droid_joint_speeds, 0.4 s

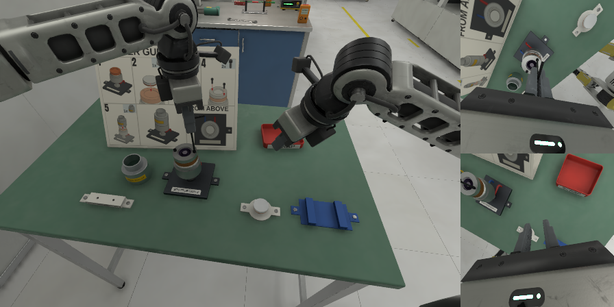R joints 50 56 -45 131 -117 92 39, 413 -195 182, 40 15 -91, 37 -93 1, 24. L joints 93 9 -88 74 -88 94 -18, 484 -4 201, 0 1 -100, -99 -12 0, 3. Torso joints 470. Base. Head -12 47. Camera 118 -16 493, 67 -14 -73, -21 -98 0

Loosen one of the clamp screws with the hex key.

[0.00, 0.00, 0.00, 0.00, 0.00, 0.00, 0.00, 0.78, -0.01, 0.01, 0.02, 0.02, -0.03, 0.00, -2.18, 1.00, 0.000, 0.000, 0.000, 0.000, 0.00, 0.00]
